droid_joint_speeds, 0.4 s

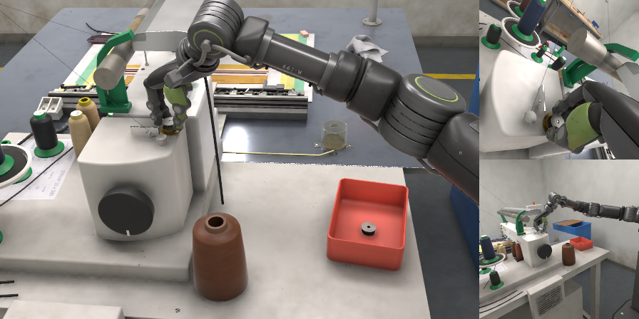R joints 106 56 96 51 67 77 -152, 604 -454 222, 0 0 -100, 82 -57 0, 21, tips 15 32 112, 25 70 114, 6 68 113, -12 48 55, -26 45 51. Torso joints 769. Camera 370 331 711, 12 -80 -58, -99 -12 -4

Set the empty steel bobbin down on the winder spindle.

[0.00, -0.09, -0.02, -0.04, -0.01, 0.00, 0.05, 0.33, 0.002, -0.047, 0.004, 0.000, 0.040, 0.000, 0.002, 0.058, 0.002, 0.000, -0.003, 0.014, -0.001, -0.003, 0.010, 0.000]
